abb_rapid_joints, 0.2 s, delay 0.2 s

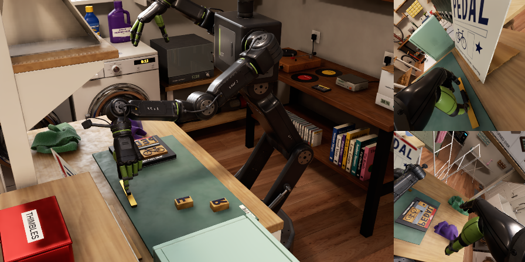R joints 120 9 -79 96 -96 101 -95, 425 53 398, 0 0 -100, 100 0 0, 96, tips 15 -12 123, 21 106 124, 4 106 125, -13 107 122, -28 104 102. L joints 58 12 -7 44 -26 -96 84, 630 413 64, 6 1 -100, 5 -100 -1, 35, tips 15 -12 125, 15 -81 126, 6 -44 75, -10 -40 66, -21 -39 60. Torso joints 458. Base. Camera 790 1551 788, -30 -84 -44, -94 34 -2
T_ROB_R: MoveAbsJ [119.6,9.0,-78.5,95.6,-96.4,101.0,-94.7], vmax, fine, tool0;
T_ROB_R: g_MoveTo 96.0;
T_ROB_R: Set_thumb [14.9,-12.0,123.1];
T_ROB_R: Set_index [21.1,105.6,124.2];
T_ROB_R: Set_middle [3.9,106.3,125.3];
T_ROB_R: Set_ring [-12.6,106.7,121.6];
T_ROB_R: Set_little [-28.2,104.4,102.2];
T_ROB_L: MoveAbsJ [58.1,11.6,-6.9,44.1,-25.5,-96.1,84.4], vmax, fine, tool0;
T_ROB_L: g_MoveTo 35.1;
T_ROB_L: Set_thumb [15.0,-12.2,124.5];
T_ROB_L: Set_index [15.4,-80.9,125.5];
T_ROB_L: Set_middle [6.3,-43.7,74.6];
T_ROB_L: Set_ring [-9.9,-40.3,66.4];
T_ROB_L: Set_little [-21.5,-39.0,60.0];
Set_torso [457.8];
Set_base [0.0,0.0,0.0];

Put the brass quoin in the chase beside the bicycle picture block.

T_ROB_L: MoveAbsJ [59.2,11.6,-7.4,40.6,-25.7,-96.6,83.0], vmax, fine, tool0;
T_ROB_L: g_MoveTo 34.8;
T_ROB_L: Set_thumb [15.1,-12.0,124.5];
T_ROB_L: Set_index [15.4,-81.1,125.5];
T_ROB_L: Set_middle [6.3,-43.8,73.9];
T_ROB_L: Set_ring [-10.0,-40.4,66.5];
T_ROB_L: Set_little [-21.1,-39.2,59.6];
Set_base [0.1,-0.1,0.0];
